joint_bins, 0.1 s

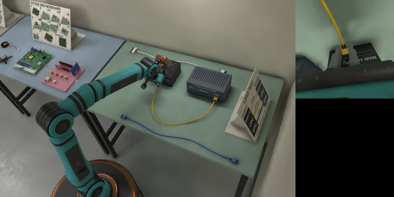R joints -11 2 108 6 52 -17, 715 149 52, 28 13 -95, -43 90 0, 19. Base. Camera 200 -759 1227, 27 57 -78, 80 -58 -15

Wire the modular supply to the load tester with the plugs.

128 130 127 128 128 128 1 128 128 128
